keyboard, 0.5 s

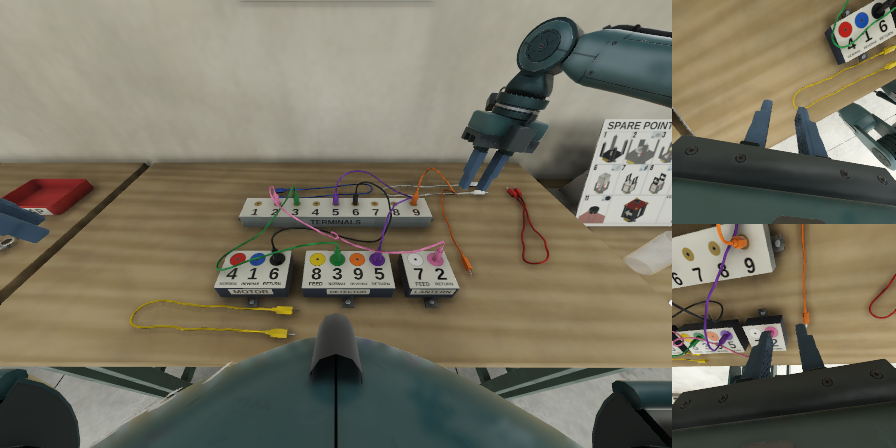R 273 259 365, -14 98 -15, 99 15 5, 30. L -419 221 212, 22 94 25, 75 0 -66, 30. Base. Head 0 46. Camera 432, 0 72 70, 100 0 0

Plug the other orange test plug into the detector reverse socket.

R> d21 f45 s9 k20 e2 l4
